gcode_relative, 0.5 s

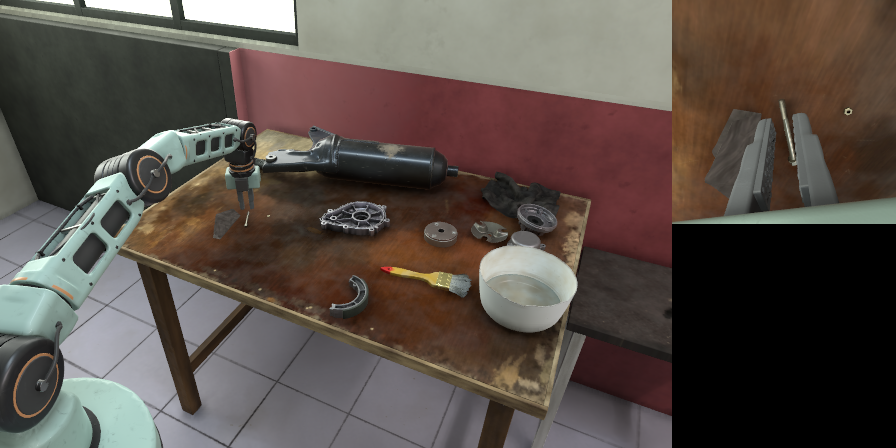R 673 -419 16, 0 0 -100, -23 -97 0, 15. Camera -526 -316 787, 79 -24 -57, -30 -95 -1

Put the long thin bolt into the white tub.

G91 G1 X1.1 Y-0.3 Z-18.3 A0.1 B0.1 C0.2 S0.0
